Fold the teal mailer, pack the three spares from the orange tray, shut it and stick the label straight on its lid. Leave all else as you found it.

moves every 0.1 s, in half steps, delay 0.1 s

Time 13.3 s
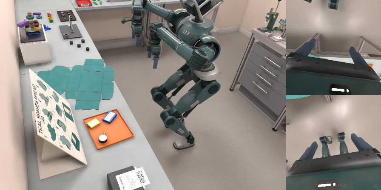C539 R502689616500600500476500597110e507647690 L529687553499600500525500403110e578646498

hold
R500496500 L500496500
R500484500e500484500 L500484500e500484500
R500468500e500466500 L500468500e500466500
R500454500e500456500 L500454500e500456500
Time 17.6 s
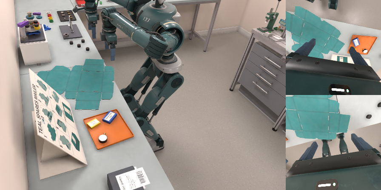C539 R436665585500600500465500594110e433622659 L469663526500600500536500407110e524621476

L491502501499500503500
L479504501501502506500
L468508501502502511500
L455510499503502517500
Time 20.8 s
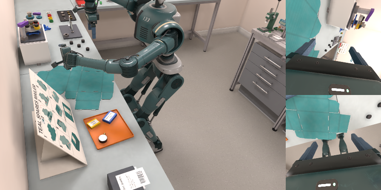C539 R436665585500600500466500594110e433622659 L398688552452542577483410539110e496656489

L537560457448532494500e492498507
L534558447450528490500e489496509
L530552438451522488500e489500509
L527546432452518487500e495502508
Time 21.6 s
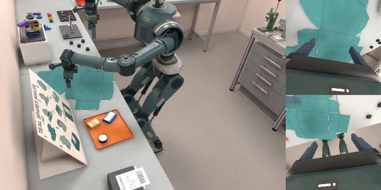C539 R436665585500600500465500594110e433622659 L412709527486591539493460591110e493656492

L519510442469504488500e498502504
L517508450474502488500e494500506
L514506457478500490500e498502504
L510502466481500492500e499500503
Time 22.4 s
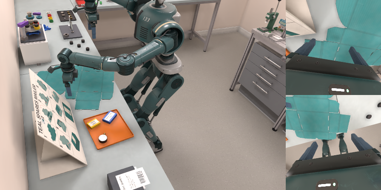C539 R436665585500600500465500594110e433622659 L418711510500599511492489599110e492656493

L500500500498500501500
hold
hold
hold
R499502498500504500500
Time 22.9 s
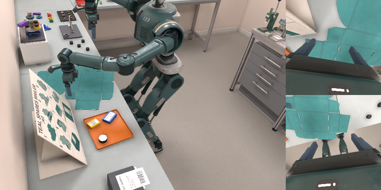C539 R436665585500600500466500594110e433622659 L418711510499599510492490599110e492656493

R497504499500508500500
R496506498500514500500
R493506497497522499500e497512499
R491510493497528499500
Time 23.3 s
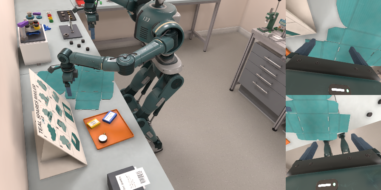C539 R435666585500600500473500596110e433622659 L418711510499599510492490599110e492656493

R490512495497534499500e495520499
R489514493497538499500e493524497
R486518492497544499500e493526497
R483520491496550498500e493528497
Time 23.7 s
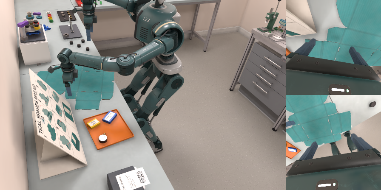C539 R433669583500600497505503600110e432628659 L418711510499599510492490599110e492656493

R483520491496556498500e495526499
R481524492496560498500e495530499
R483526491496564498500e495532499
R481528492495568496500e496534500
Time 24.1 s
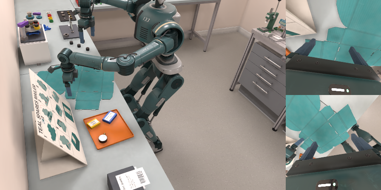C539 R429673582501600495542504591110e431633658 L418711510499599510492490599110e492656493

R480530494497572495500e497532502
R478532495497574495500e497534499
R480532494497576495500e497540499
R479536496498578492500e497542499
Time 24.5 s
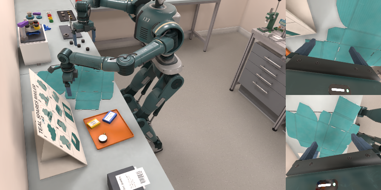C539 R425680580501600492583504555110e430640658 L418711510499599510492490599110e492656493

R479536496498580492500e501538502 Le500500500
R480538498498580492500e501538502
R481536500498578492500e502536503
R480540502499578494500e503538501
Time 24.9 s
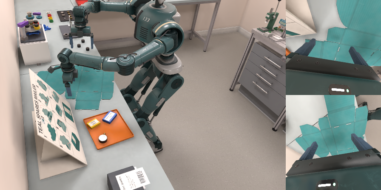C539 R420688580501599490600499499110e430649658 L418711510499599510492490599110e492656493

R480540502500576493500e505542504
R483538503499574491500e504536500
R486536504499572491500e505534501
R487536506500568493500e507534503
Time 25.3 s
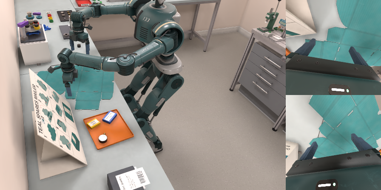C539 R416698581501599489579492439110e431659659 L418711510499599510492490599110e492656493

R487536506500564493500e507530503
R487534506501560495500e507526503
R490530506501554495500e507524503
R492526507501548495500e505522501
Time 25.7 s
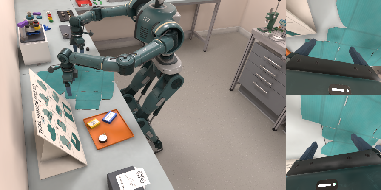C539 R414704582501599489548490413110e432664659 L418711510499599510492490599110e492656493

R492524507500544496500e505518504
R494522506501538497500e505516504
R494518506501530497500e504512502
R498514504501522497500e504514500
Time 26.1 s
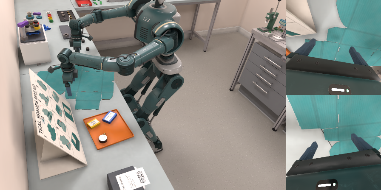C539 R412710583501599489516489402110e433668660 L418711510499599510492490599110e492656493

R498510504501516497500e503508501
R498506501502510499500e502504499
R498502501500504500500
hold
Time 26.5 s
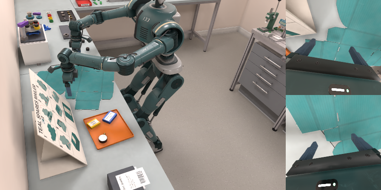C539 R412711584501599490508490401110e434670660 L418711510499599510492490599110e492656493

hold
hold
R500512507500500500460 L495510496500500500460
R498526515500500500460 L493520492500500500460
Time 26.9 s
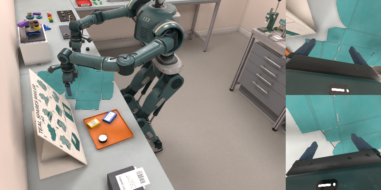C539 R412711584501599489508489401110e434670660 L418711510499599510492490599110e492656493

R497532518500500500460 L492526491500500500460
R498530515500502500460 L493528492500502500460
R497532511500502500460 L495528496500502500460
R498534508500500500464 L496528498500500500464
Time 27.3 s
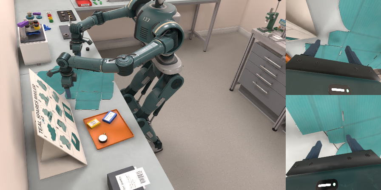C539 R411718587501599489507489401076e435672663 L416717508499599510493490599077e491658495

R499534505500500500500 L499528498
R499532503 L500528500
R500528500 L500524500
R500520500 L500518500
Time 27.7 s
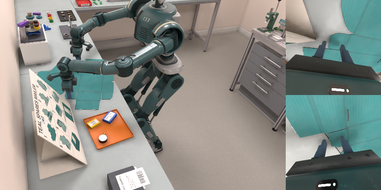C539 R411725588501599490507489401044e437675664 L416723508499599510493490599045e490661496

R500516500 L500516500
R502514499 L500514500
R502514499 L500510500
hold
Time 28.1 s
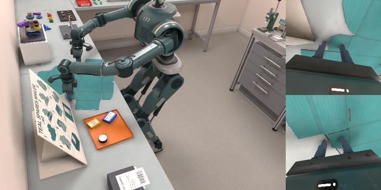C539 R411727588500599490507490401044e437676664 L416726508499599510493490599045e490662497

hold
R500508493 L499502503
R500502488 L499500505
R500500484 L499500510
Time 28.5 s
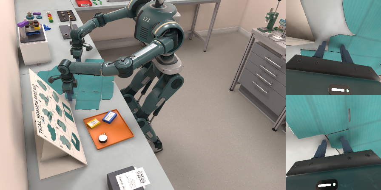C539 R411727588501600491507491401045e437676664 L416726508499600510493490599045e490663497

R501500483 L500500512
R501496495 L501496513
R503494505 L502494515
R503486512 L503486517
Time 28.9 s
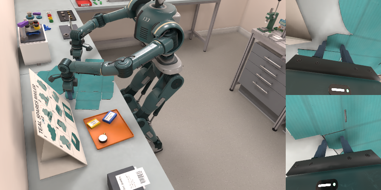C539 R411727586501600490507490401045e437676662 L416726511499600510493490599046e490663497

R504482511 L504482519
R505476509 L503478521
R504474507 L503476524
R504472502 L502474527
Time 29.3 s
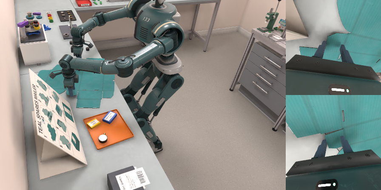C539 R412723589501599490507490401045e437675665 L417722515499600510493490599046e491661496

R504476502 L502474527
R502486511 L501486506503500501500
R500498519497500499500 L502500487504500500500
R495516522494500494500 L497518476506500494500
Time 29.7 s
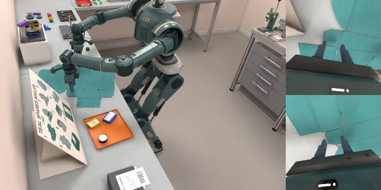C539 R412719591501599489507489401044e436673667 L417718518499599511493489599045e491659495

R489530521496498489500 L491528477507502489500
R486536511497498483500 L487532489505504485500
R486530499497498483500 L486528499504502484500
R491518489497498488500 L490518511502502487500
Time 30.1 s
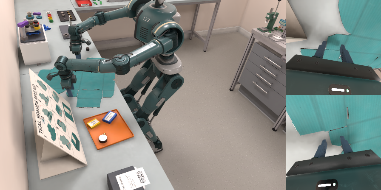C539 R410725594510598486507485401044e437675669 L415724514508598516493485599045e487661501

R496504481500498493500 L494504518
R499492482 L496492516499500498500
R501486486503500501500 L497486514497500499500
R502482485498500501500 L497482518500502500500
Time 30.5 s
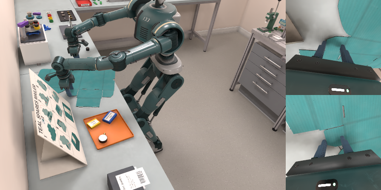C539 R409725591515598487507486401044e436675664 L414724517513598515493486599045e482661509

R502480485 L499482517503500501500
R500480488496500500500 L501482509504500500500
R501480486496500500500 L500482512504500500500
R501484486 L498482515
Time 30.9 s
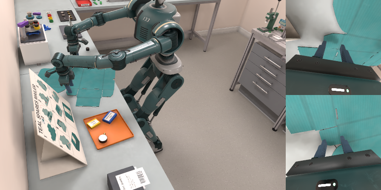C539 R409721588515598484507483402044e436674663 L414720520513598517493483598045e481659508

R501486486499500498491 L498484515503500501491
R501492486 L499492514
R502496487500500500488 L500498512500500500487
R499502491 L501502509
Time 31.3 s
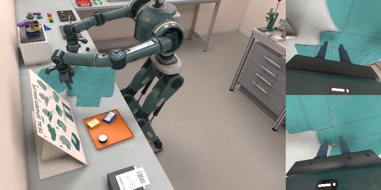C539 R410719585516597484507483402031e435673661 L414718523513597518493482598032e481659508

R499506494500500500488 L500504507500500500487
R501512495 L500512507
R503516493 L500518507
R501512497
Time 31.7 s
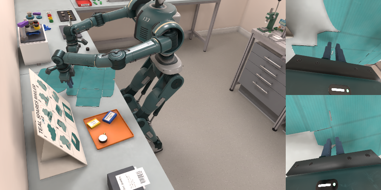C539 R410720584515598484507483402015e435673659 L413719525513597518493482598014e481659509

hold
R500500500
R500500500498500501485 L500500500500500500485
hold
hold
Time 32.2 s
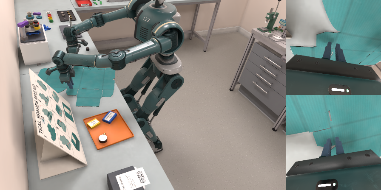C539 R410721583515597484507482402015e435674659 L413720525513598518493482598013e481660509

hold
hold
hold
R502496515502502503540 L501496486498500504540
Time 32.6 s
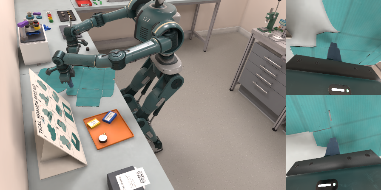C539 R410721583515597483507482402000e436674659 L413720525513598518493482598000e481660509

R504490530504502507540 L504492472495500508540
R504490537505502509540 L505490466495500510540
R503492536503502510538 L503492470496500509538
R503500536503502510500 L501502471495500508500
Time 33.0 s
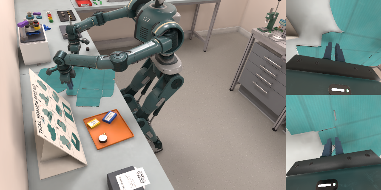C539 R410720588511598485506485401016e436673664 L414719520508598515494485599016e484659504

R503510533505504509500 L502512476495500508500
R502522520505504509500 L502524485495500508500
R500532507505502509500 L500530493496500509500
R498528501 L499526498497500507500
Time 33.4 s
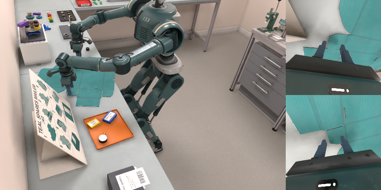C539 R411722595503599488505488401045e437674671 L414721515502599512495488599045e488660499

R498520501501500502500 L500518500
R500516500 L499516503
R500516500 L500516500
R500510500 L500510500
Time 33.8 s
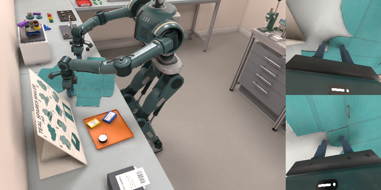C539 R411727595501599490505490401045e438675670 L414726515499599510495490599045e489663499

R500508500
hold
hold
R501504495 L500504504
R500502488 L499500510
